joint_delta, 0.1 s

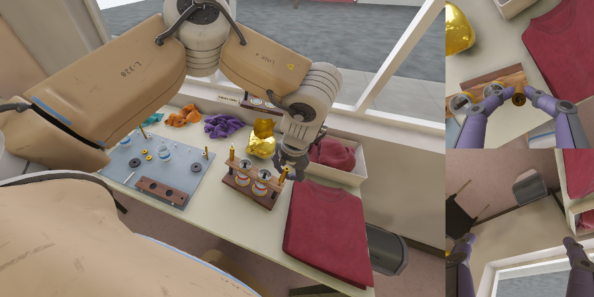R joints -25 133 37 103 -67 16 61, 461 -431 370, 40 -10 -91, 26 97 0, 126, tips 0 -74 146, 0 74 147. L joints 110 0 -114 89 -64 6 -106, 440 61 185, 20 -4 -98, -26 -96 -2, 10, tips 0 13 145, 0 -13 146. Torso joints 437. Base. Head 36 48. Camera 91 44 626, 54 39 -74, 59 -81 0

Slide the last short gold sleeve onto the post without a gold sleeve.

Rt500500500i500500500 L477495488493513479498490t500484492i500526487 B500500500 E500500
